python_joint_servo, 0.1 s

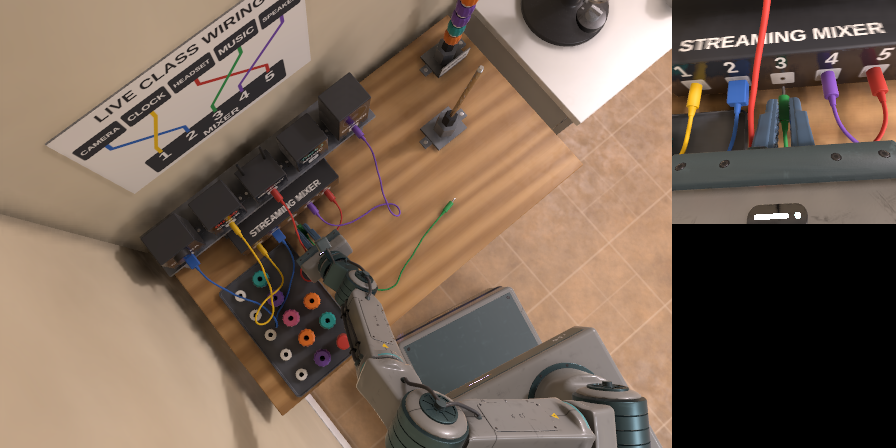R joints -63 60 -36 106 7 -25 -144, 630 323 30, 78 17 -60, 22 -98 0, 10. Torso joints 485. Camera 456 333 1206, 13 -7 -99, -45 -89 0
arm.servo_j([-1.108, 1.051, -0.629, 1.854, 0.128, -0.430, -2.519])
arm.gripper.move(0.010)
torso.move(0.485)

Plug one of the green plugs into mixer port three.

arm.servo_j([-1.089, 1.052, -0.623, 1.838, 0.112, -0.435, -2.516])
arm.gripper.move(0.000)
